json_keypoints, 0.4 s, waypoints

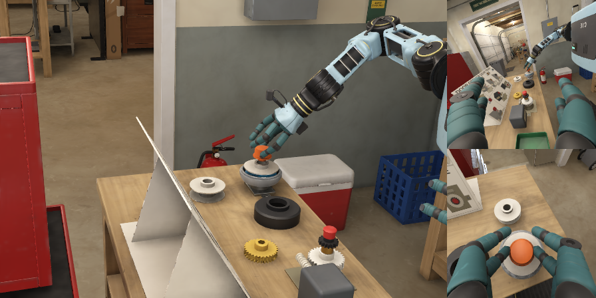R 464 -370 128, 65 -14 -74, -21 -98 0, 31, tips 19 -23 131, 19 24 131, -19 26 131, -19 -26 132. L 348 306 318, 20 -98 -7, -95 -17 -27, 112, tips 19 66 131, 19 -66 131, -19 -66 131, -19 66 131. Base. Camera 876 970 718, -21 -89 -40, -98 21 5
{"right": {"points": [385.7, -352.8, 217.0, 469.6, -344.9, 127.9, 458.9, -394.4, 127.8], "thumb": [18.6, -23.3, 130.8], "index": [18.6, 23.5, 130.6], "middle": [-18.6, 25.7, 131.3], "ring": [-18.6, -25.8, 131.6]}, "left": {"points": [324.6, 423.1, 326.3, 285.9, 294.4, 300.5, 410.7, 317.2, 335.9], "thumb": [18.6, 66.1, 131.0], "index": [18.6, -66.1, 131.0], "middle": [-18.6, -66.1, 131.0], "ring": [-18.6, 66.2, 131.0]}, "base": [0.0, 0.0, 0.000]}

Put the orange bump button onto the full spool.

{"right": {"points": [386.4, -353.4, 200.8, 470.4, -345.3, 111.8, 459.5, -395.1, 111.6], "thumb": [18.6, -23.5, 130.8], "index": [18.6, 23.8, 130.7], "middle": [-18.6, 6.6, 125.3], "ring": [-18.6, -4.7, 124.8]}, "left": {"points": [324.8, 423.1, 326.2, 286.1, 294.4, 300.5, 410.9, 317.1, 335.7]}, "base": [-0.2, -0.2, 0.000]}
